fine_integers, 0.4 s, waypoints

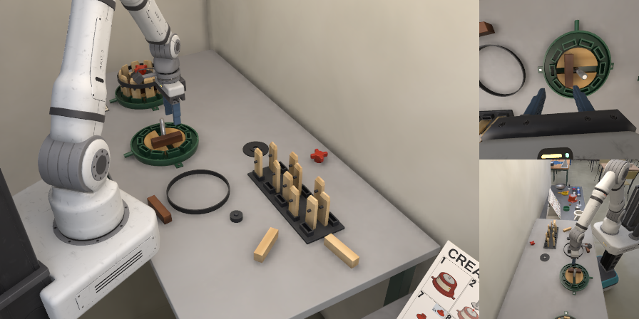R 495 184 142, -1 1 -100, 37 93 1, 54. Base. Camera -333 -760 896, 62 51 -60, 63 -78 -2
49496,18433,14248,-5952,-30774,-149,5414,0,0,0

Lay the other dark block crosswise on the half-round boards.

46266,12662,15507,-4660,-31045,-47,10764,0,0,-1
